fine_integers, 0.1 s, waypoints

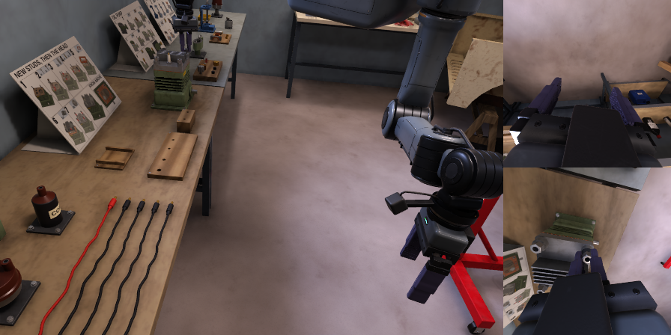R -52 -739 218, -1 0 -100, -89 46 0, 16. L 361 441 192, 13 -4 -99, 87 48 9, 94. Base. Camera 880 488 673, -63 -54 -57, -69 72 8
-5190,-73881,21805,16360,-26753,-5,1626,36108,44092,19246,15414,25898,468,9400,0,0,0

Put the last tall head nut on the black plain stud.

-5130,-73887,21820,14287,-27917,-10,2626,36119,44096,19274,15414,25898,470,9400,-14,49,4
